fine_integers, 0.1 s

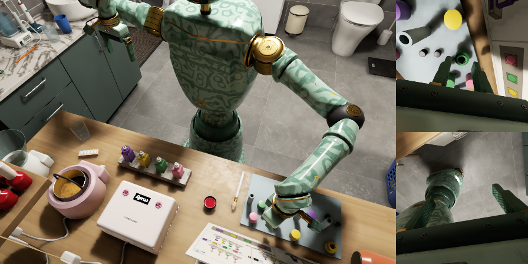R 289 -281 284, 0 0 -100, 0 -100 0, 110. L 488 483 53, 0 1 -100, 94 -35 -1, 39. Base. Camera 792 431 805, -50 -36 -79, -54 84 -4
28879,-28112,28423,31416,5,-21,11000,48791,48345,5270,-25758,-17851,-3,3868,0,0,0

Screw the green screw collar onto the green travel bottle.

28878,-28112,28422,31414,4,-15,11000,48730,48328,2917,-25774,-17854,-51,3868,24,-16,-1
